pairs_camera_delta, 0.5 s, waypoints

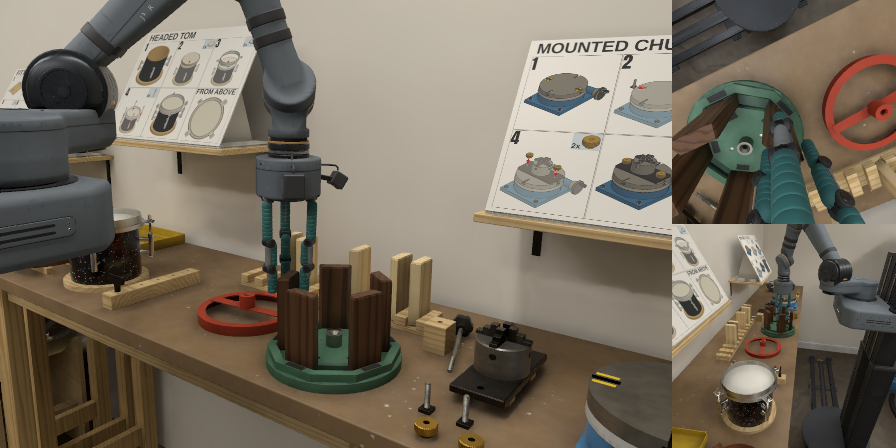R -78 90 924, -3 98 22, -95 -9 31, 42. Base. Camera 414, 1 -98 -22

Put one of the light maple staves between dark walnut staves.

position x=+2 y=-49 z=+12 rotation rx=+0.0 ry=+1.0 rz=+0.1
